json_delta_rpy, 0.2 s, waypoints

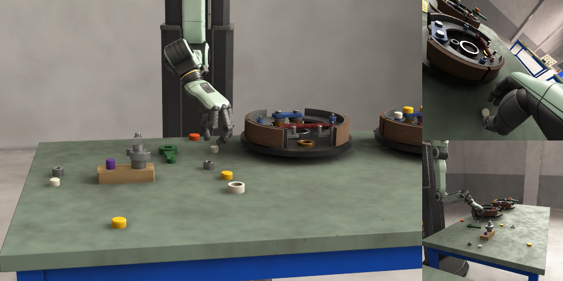R 443 93 867, 0 0 -100, 62 78 0, 36, tips 19 29 149, 31 83 150, 9 84 150, -13 49 80. Base. Camera 2291 193 1349, -96 -6 -26, -6 100 0

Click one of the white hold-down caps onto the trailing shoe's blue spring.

{"arm": {"position": {"x": -0.4, "y": -1.6, "z": -12.0}, "rotation": {"roll": 0.0, "pitch": 0.0, "yaw": -0.3}, "thumb": {"thumb_x": 0.1, "thumb_y": 0.0, "thumb_z": 0.0}, "index": {"index_x": 0.1, "index_y": -0.5, "index_z": -0.1}, "middle": {"middle_x": 0.0, "middle_y": -0.7, "middle_z": 0.2}, "ring": {"ring_x": 0.0, "ring_y": -0.2, "ring_z": -0.2}}}
